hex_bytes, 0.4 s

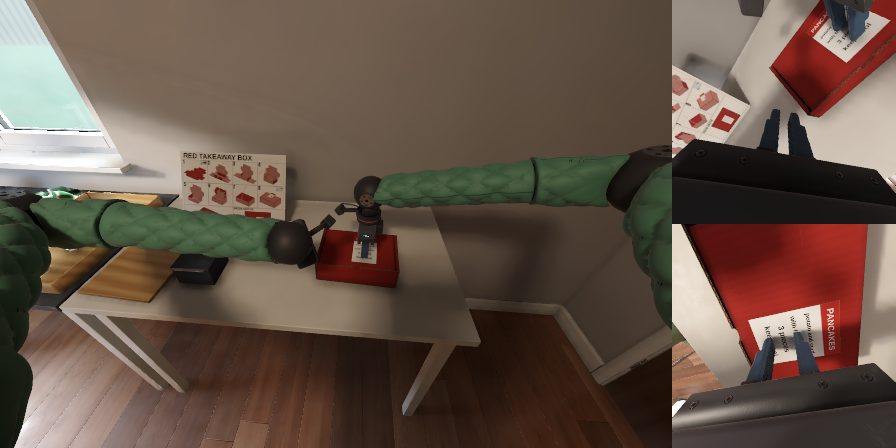R 91 549 560, 0 100 0, 15 0 99, 28. L -74 475 506, 8 69 71, 37 64 -67, 13. Base. Head 5 38. Camera 644, 0 62 78, 100 0 0

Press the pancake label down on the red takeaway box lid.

7FE800833800800800BF76C57007926F87AE6BCE1B8017FE7FD800800
